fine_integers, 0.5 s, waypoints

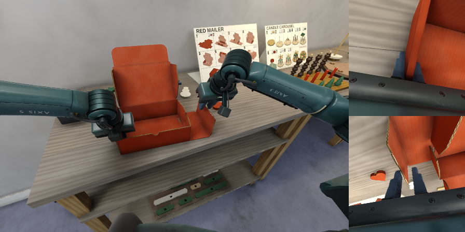R 500 -254 89, 48 2 -88, 4 100 4, 22. L 504 58 20, 42 -1 -91, -2 -100 0, 10. Base. Camera 108 -23 408, 74 -21 -64, -28 -96 0
50048,-25386,8915,645,26409,463,2230,50393,5786,1983,30651,-230,6706,951,0,0,0

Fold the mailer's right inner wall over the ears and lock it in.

49938,-20625,5878,-308,26633,-3188,2199,50511,5608,875,30553,-256,6923,895,-1,-3,1
